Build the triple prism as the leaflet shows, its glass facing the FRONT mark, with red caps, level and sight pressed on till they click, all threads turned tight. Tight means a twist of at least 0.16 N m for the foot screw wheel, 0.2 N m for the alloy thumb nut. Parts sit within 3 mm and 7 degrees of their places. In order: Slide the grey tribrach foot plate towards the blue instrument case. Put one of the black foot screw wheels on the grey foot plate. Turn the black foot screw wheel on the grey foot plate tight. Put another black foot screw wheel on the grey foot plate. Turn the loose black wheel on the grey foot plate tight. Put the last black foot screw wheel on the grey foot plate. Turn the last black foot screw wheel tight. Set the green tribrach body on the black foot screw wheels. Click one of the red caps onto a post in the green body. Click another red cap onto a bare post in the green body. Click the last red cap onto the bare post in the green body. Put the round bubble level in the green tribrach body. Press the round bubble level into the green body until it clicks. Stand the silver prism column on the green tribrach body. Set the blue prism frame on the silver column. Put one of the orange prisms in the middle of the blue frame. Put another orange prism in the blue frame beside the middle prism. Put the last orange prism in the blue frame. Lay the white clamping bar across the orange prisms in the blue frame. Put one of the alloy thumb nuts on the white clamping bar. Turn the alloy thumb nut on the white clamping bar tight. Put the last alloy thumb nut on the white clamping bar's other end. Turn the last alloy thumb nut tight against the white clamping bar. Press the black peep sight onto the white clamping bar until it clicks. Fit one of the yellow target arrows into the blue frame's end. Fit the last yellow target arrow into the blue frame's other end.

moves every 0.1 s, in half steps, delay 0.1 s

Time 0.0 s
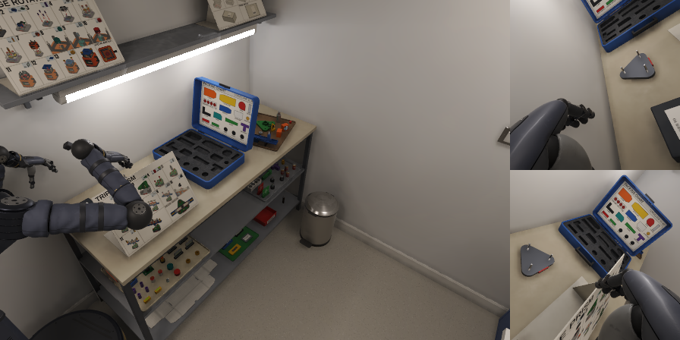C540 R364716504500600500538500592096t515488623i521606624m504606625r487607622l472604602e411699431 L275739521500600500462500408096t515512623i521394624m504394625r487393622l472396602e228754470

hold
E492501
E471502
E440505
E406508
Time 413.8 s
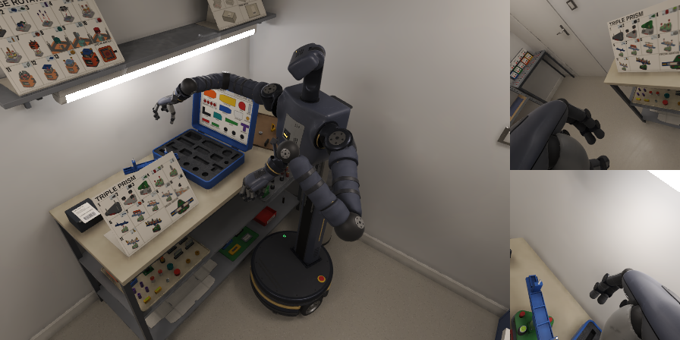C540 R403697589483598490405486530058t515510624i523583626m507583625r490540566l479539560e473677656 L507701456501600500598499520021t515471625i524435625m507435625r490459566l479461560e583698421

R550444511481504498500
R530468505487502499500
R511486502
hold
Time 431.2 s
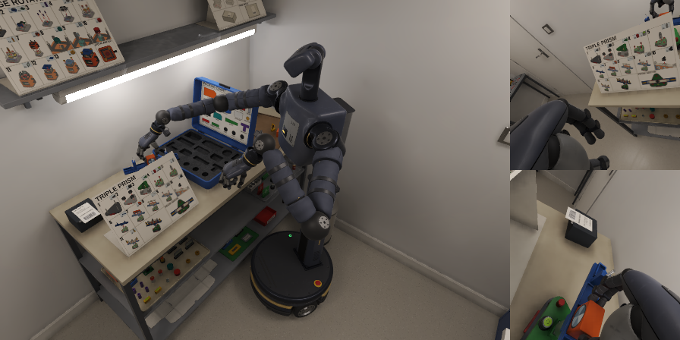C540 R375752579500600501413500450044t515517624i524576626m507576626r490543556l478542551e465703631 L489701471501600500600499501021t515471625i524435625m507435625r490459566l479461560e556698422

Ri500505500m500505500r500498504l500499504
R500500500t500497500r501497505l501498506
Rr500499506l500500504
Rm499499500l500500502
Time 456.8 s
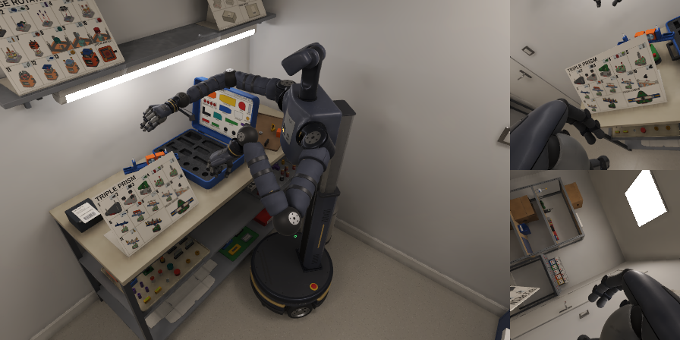C540 R390694556432559457495437423045t515517624i524577626m506577625r490540566l479539559e476677653 L476701487501600500599499484021t515471625i524435625m507435625r490459566l479461560e534699426

R583456540512464504500
R571462537511472505500
R548472525507482503500
R522486511503490501500
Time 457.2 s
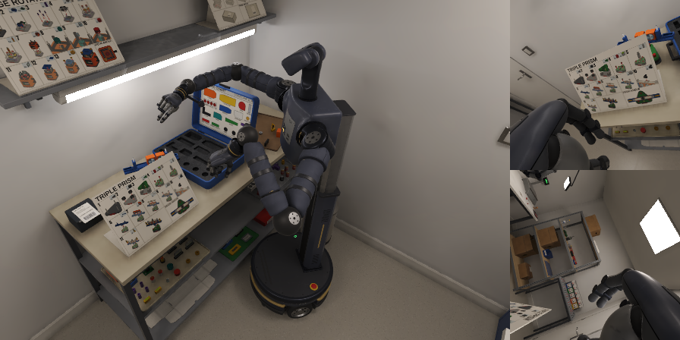C540 R407686563441561448515445418045t515517624i524577626m506577625r490540566l479539559e485672665 L476701487501600500599499484021t515471625i524435625m507435625r490459566l479461560e534699426

hold
hold
hold
R501498502
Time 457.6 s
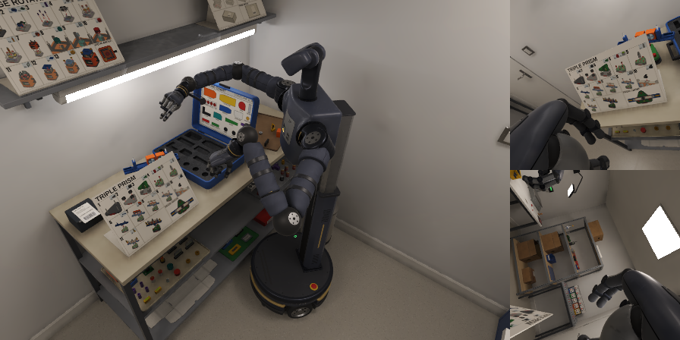C540 R407685563442562447516445418045t515517624i524577626m506577625r490540566l479539559e485672665 L475701487501600500599499484021t515471625i524435625m507435625r490459566l479461560e534699426

B500500493
B500500481
B500500467
R499500506 L498500504 B500500456
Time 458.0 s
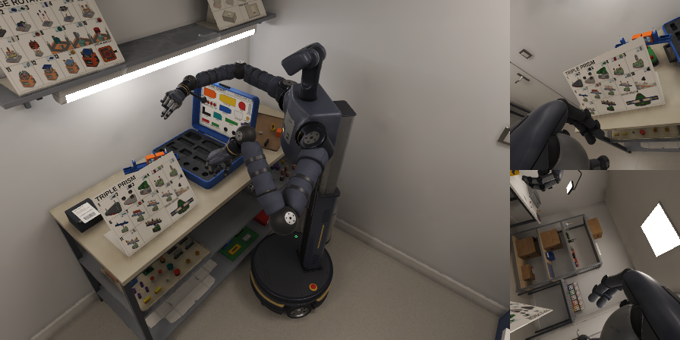C540 R408685571439562450512445417045t515517624i524577626m506577625r490540566l479539559e491672669 L472701491500600500598500479021t515471625i524435625m507435625r490459566l479461560e527699429

B500500446
B500500437
R503500503 B500500430
L501500501 B500500425
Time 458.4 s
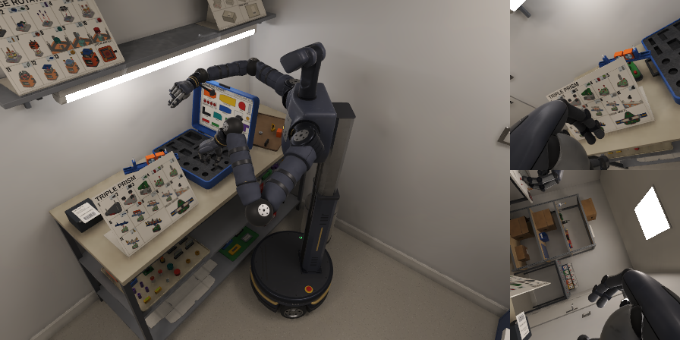C540 R412685597432562460499445417045t515517624i524577626m506577625r490540566l479539559e506672679 L463701508501600500593499464021t515471625i524435625m507435625r490459566l479461560e511699436

B500500422
L500498503 B500500422
B500500424
B500500428
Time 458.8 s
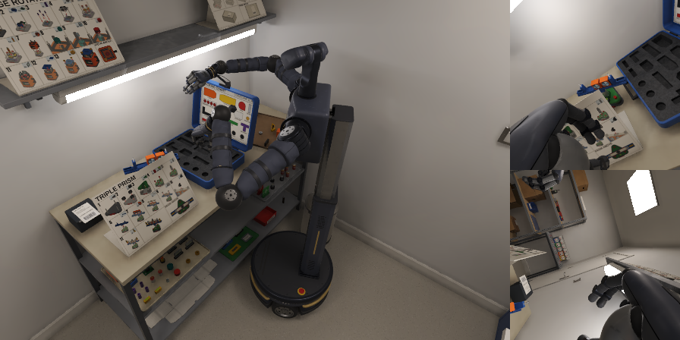C540 R426685633425562476480445419045t515517624i524577626m506577625r490540566l479539559e535672691 L455701535501600500583499444021t515471625i524435625m507435625r490459566l479461560e485699453

R501498498 B500500434
L502500496 B500500442
R499498497 B500500451
B500500463
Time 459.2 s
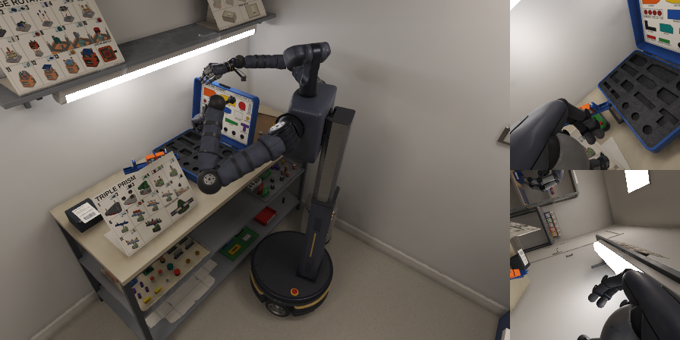C540 R445685662422561492464445425045t515517624i524577626m506577625r490540566l479539559e568672696 L453701560500600500570499428021t515471625i524435625m507435625r490459566l479461560e463699477

L499500497 B500500475
R497500495 B500500488
L497500495
R497500495
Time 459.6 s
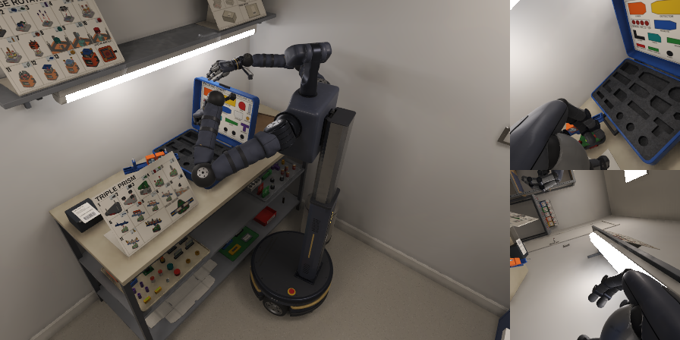C540 R450685668421562496461445427045t515517624i524577626m506577625r490540566l479539559e574672696 L453701565500600499566499425021t515471625i524435625m507435625r490459566l479461560e460699482

hold
hold
L502500501
L502500501
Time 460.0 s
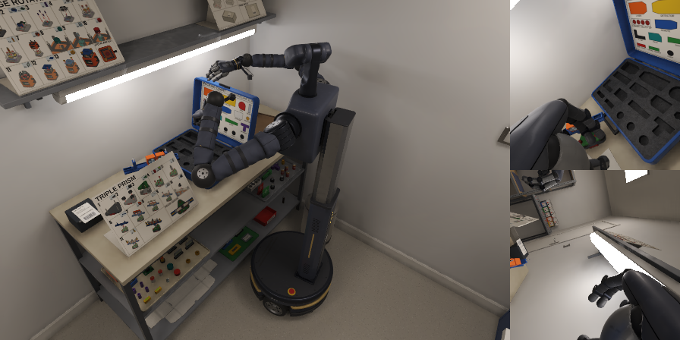C540 R450685667421562496461445426045t515517624i524577626m506577625r490540566l479539559e574672696 L453701565500600500566499425021t515471625i524435625m507435625r490459566l479461560e460699481

hold
hold
R519500508503494497500
R540498518509488492500
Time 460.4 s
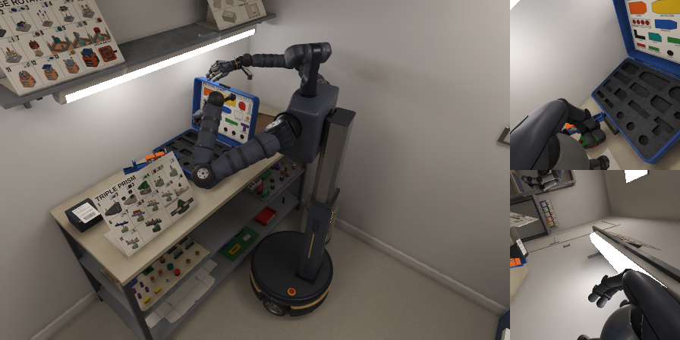C540 R451685668422562495461446425045t515517624i524577626m506577625r490540566l479539559e575672697 L453701565500600500566499425021t515471625i524435625m507435625r490459566l479461560e460699481

R571496536515480486500
R595498547518474482500
R607502553518474480500
R606506550518474480500
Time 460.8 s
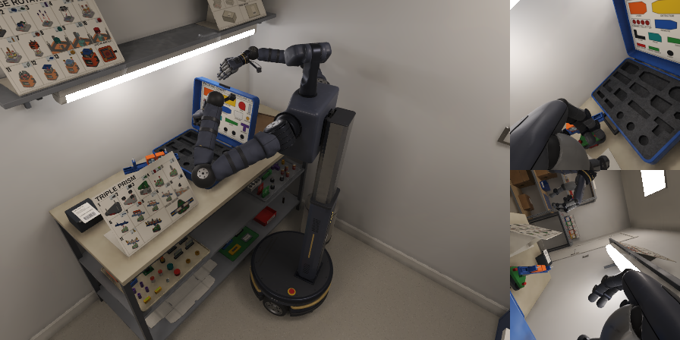C540 R469685676431571491469460414045t515517624i524577626m506577625r490540566l479539559e585669697 L453701565500600500566499425021t515471625i524435625m507435625r490459566l479461560e460699481

R590510541516478482500
R574514530513482485500
R569522527515482486500
R572528525515480484500
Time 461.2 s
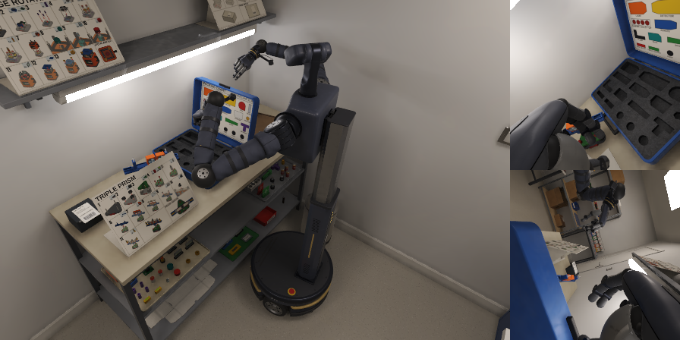C540 R486688683439579490477471407045t515517624i524577626m506577625r490540566l479539559e592669697 L453701565500600500566499425021t515471625i524435625m507435625r490459566l479461560e460699481

R568534522515478484500
R563538519515478486500
R554542514514480488500
R547542512514480488500
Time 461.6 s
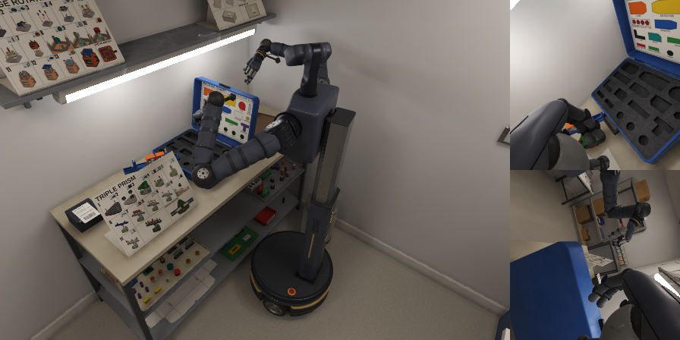C540 R501697688450586491491485402045t515517624i524577626m506577625r490540566l479539559e598670696 L453701565500600500566499425021t515471625i524435625m507435625r490459566l479461560e460699481

R545546509514480488500
R547552510515478486500
R549560510517474486500
R551566511517472486500
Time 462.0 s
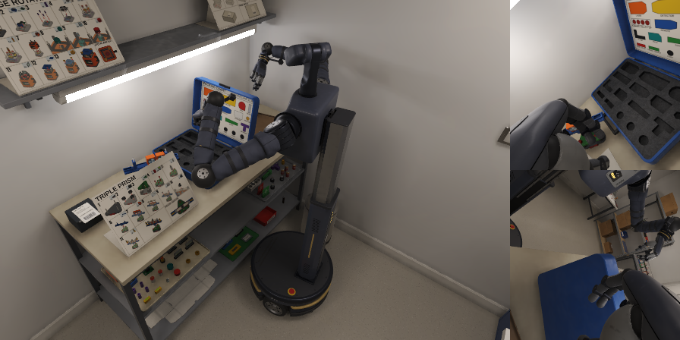C540 R512708691459591493507496400045t515517624i524577626m507577625r490540566l479539559e600672696 L453701565500600500566499425021t515471625i524435625m507435625r490459566l479461560e460699481

R551568511517472486500
R549568510516472488500e507504498
R548572508514470488500e504504499
R550576508514468488500e500506500
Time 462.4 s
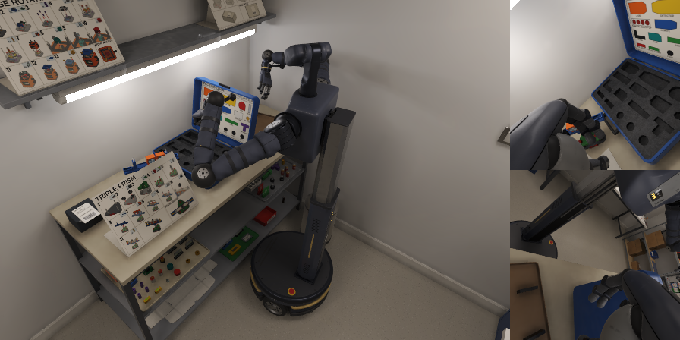C540 R522722693467594496526505403045t515517624i524577626m506577625r490540566l479539559e601673696 L453701565500600500566499425021t515471625i524435625m507435625r490459566l479461560e460699481

R557588511515462486500
R563596512515456484500
R567604514514450481500
R567606514512446481500
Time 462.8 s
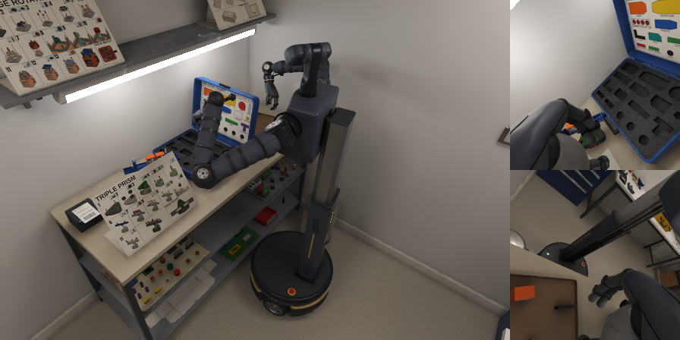C540 R535741695479598499554511416045t515517624i524577626m506577625r490540566l479539559e602675696 L453701565500600500566499425021t515471625i524435625m507435625r490459566l479461560e460699481

R561602512510444480500
R551596511508444481500
R539588509507448483500e461516505
R527578508504452487500
